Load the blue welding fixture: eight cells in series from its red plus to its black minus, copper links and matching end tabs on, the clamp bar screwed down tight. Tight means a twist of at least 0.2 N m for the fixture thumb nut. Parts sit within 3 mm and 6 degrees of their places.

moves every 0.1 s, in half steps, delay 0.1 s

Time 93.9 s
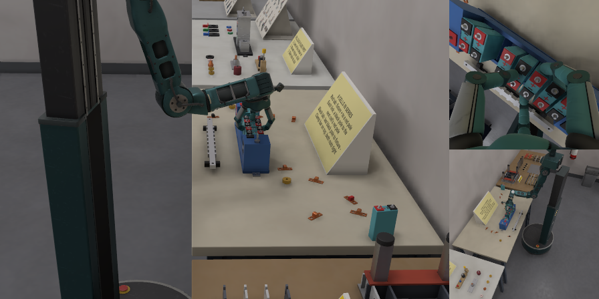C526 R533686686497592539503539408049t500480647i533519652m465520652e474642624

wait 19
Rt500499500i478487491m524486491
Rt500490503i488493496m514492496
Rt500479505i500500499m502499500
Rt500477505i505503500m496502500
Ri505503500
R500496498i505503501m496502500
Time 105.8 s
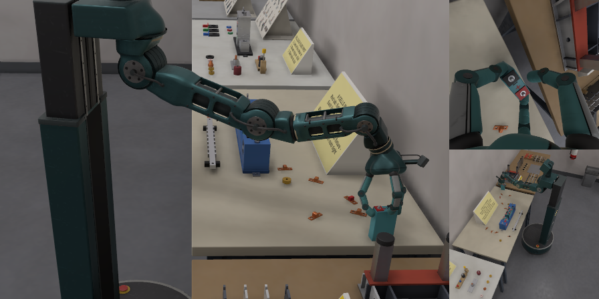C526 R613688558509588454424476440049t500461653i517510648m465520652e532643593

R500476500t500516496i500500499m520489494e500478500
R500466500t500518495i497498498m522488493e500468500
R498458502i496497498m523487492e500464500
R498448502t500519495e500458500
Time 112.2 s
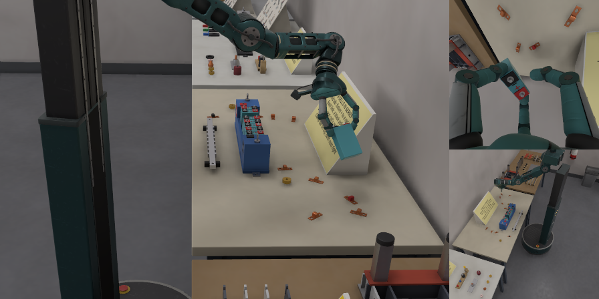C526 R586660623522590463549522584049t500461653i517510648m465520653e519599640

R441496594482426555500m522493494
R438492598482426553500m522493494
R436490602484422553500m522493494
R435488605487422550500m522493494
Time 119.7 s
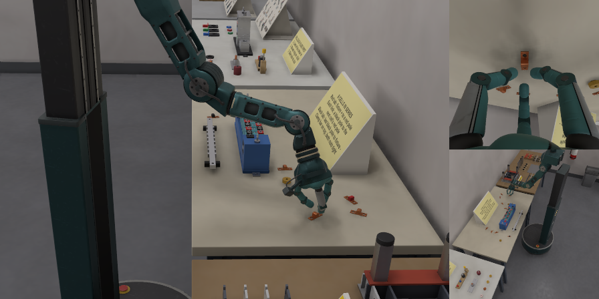C526 R574703586526594522480483597025t500479652i518510652m482510653e496622605

R502522502t500503500i498499500m503498500
R500516502t500505500i496498500m505497500
hold
Rt500504500i496498500m505497499
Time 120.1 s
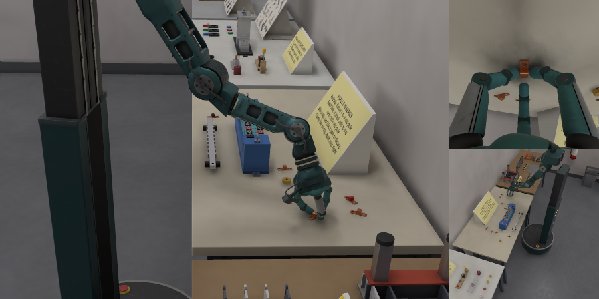C526 R575707586526594522480483597018t500483652i516509652m485509653e498621605

Rt500504500i496498500m505497500
R500502500t500499500i501500500
Rt500499500m504498500
Rm505497500
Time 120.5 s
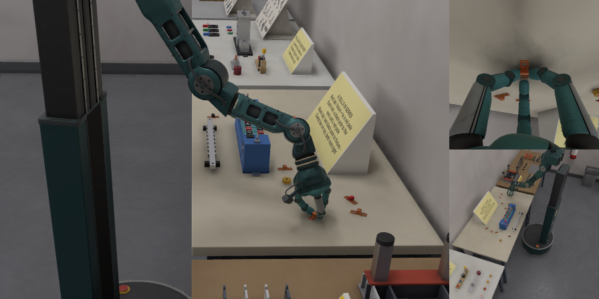C526 R575707586526594522480483597013t500484652i515509652m491505653e498621605

Rm505497500
Rm503498500
Rt500503499i495497498m504498497
Rt500507497i490494495m507496494
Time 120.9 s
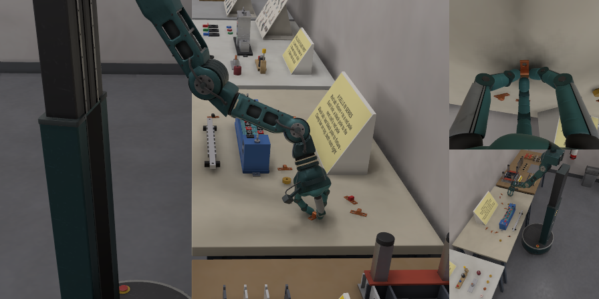C526 R575707586526594522480483597008t500485652i515508652m496502651e498621605

Rt500509495i487493493m510495492
R500498500t500509496i489494494m508496494
R500482500i489494494
R499466506500498500500m506496496
R491452536500492502500
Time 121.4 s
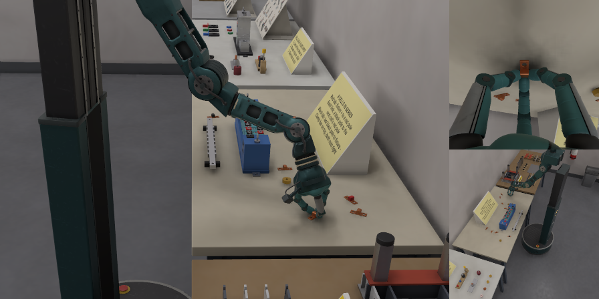C526 R574704587526594522480483596005t500486652i513508651m497501650e496623606

R480448570499484504500
R470446597499476504500
R463446617498472502500
R460446625500468502500
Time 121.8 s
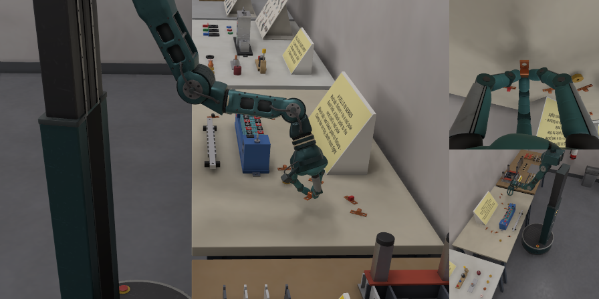C526 R569692605521595524466484593005t500486652i513508651m497502650e485628613

R458450623500466502500
R456450624500464502500
R454452624502462502500
R452454624504460499500
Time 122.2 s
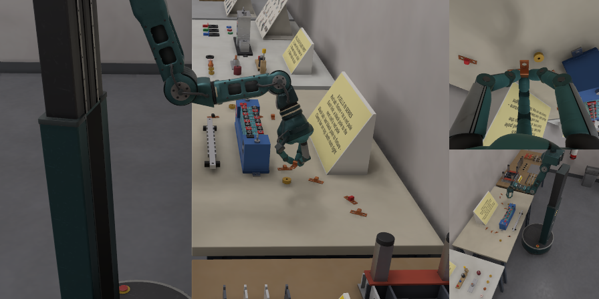C526 R560683628514595527447485583005t500486652i513508651m497502650e477631619

R449458623504458499500
R443466624502458500500
R441474624504458499500t500509496m505497497
R442486614504458499500
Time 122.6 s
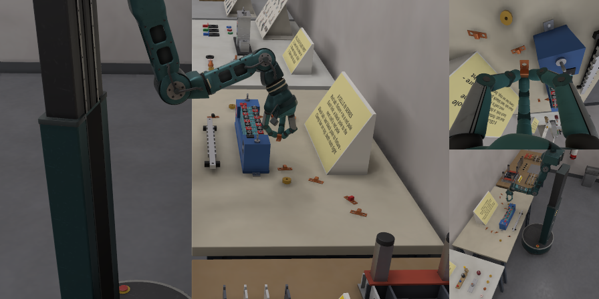C526 R549675654507595531425484564005t500486652i513508651m497502650e472632624

R448496599504462499500
R464512568502474502500
R479522537502486502500
R494518513
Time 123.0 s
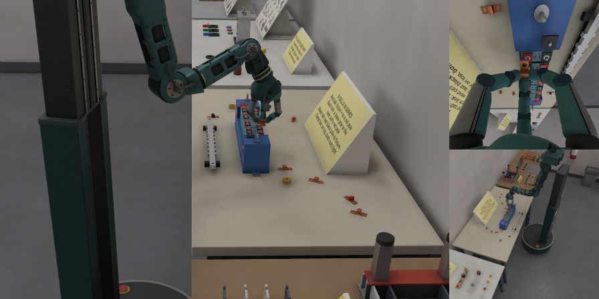C526 R539675672499595533412484545005t500486652i513508651m497502650e470632626

R498508502
hold
hold
R500504500500502500500
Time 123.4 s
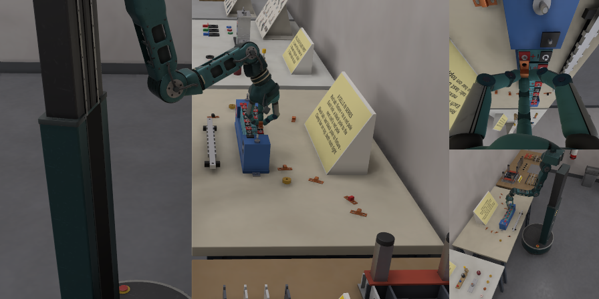C526 R539677672499594534412483544005t500486652i513508651m497502650e469632626

R500508500500504498500
R500512500500504498500
R500512500
R500512500
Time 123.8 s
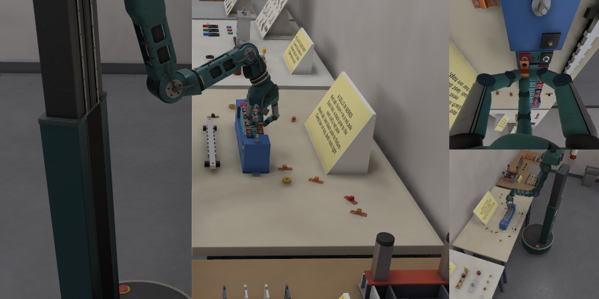C526 R539679673500594533412484546005t500486652i513508651m497502650e469632625

R500512500
hold
hold
hold
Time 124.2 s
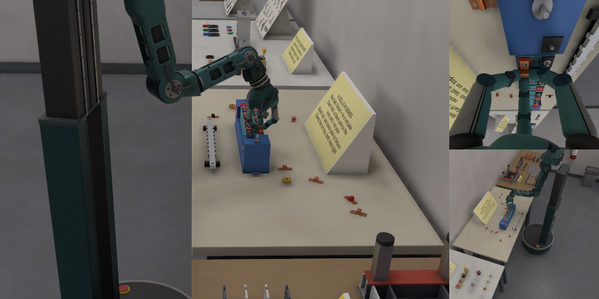C526 R539681673500594533412484546005t500486652i513508651m497502650e468633625

R500502498t500505498i494496498m502498499
Rt500499500i499500500m501500500
R500502500i501500500m499500500
Rt500498500i501501500m499501500
